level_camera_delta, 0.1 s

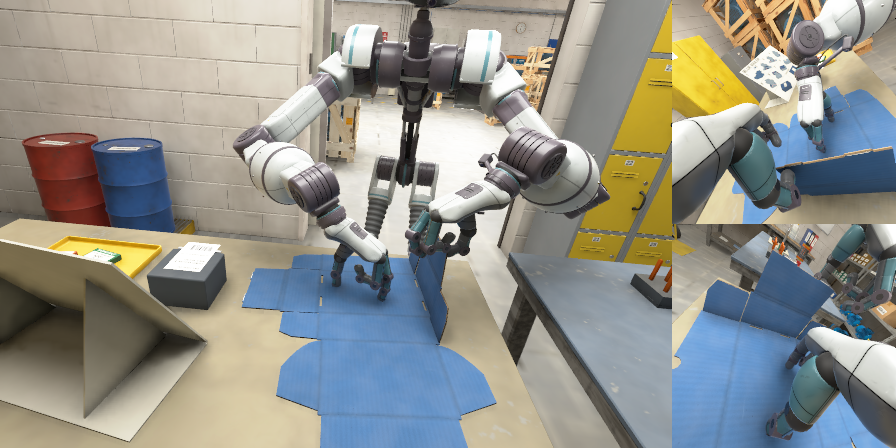R 85 477 657, 1 100 -2, 91 -1 -42, 61, tips 19 -1 152, 21 107 154, 8 54 91. L 216 353 595, -12 99 -5, 93 13 34, 28, tips 27 -24 134, 25 -91 135, 8 -54 93. Base. Camera 498, 3 44 90, 100 -6 0

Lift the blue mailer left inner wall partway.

R500519501501500501485t502507501i500502500m500500500 L512503497500500500501t499500500i499500500m500500500 B500500500
